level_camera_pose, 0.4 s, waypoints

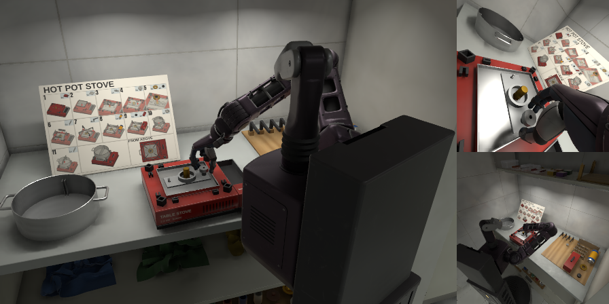R -68 553 939, 1 100 0, -87 0 49, 34, tips 13 16 104, 19 63 105, 5 62 106, -8 34 56, -18 33 50. Base. Camera 643, 0 47 88, 100 -1 0
R483638485501600500413500549034t500500500i500500500m500500500r500500500l500500500 B500500500

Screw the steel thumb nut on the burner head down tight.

R483638485501600500401500484035
